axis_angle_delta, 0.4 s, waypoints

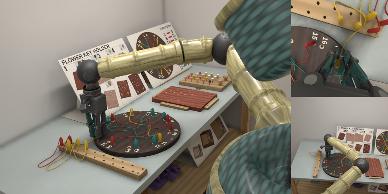R 783 -301 44, -1 -1 -100, 100 -1 -1, 19. Camera -7 452 618, 55 -74 -39, -82 -57 -6

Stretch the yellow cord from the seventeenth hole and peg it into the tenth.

position: 0.0 0.0 1.2; rotation: -0.39 -0.49 -0.78 0.4; gripper: 2.3
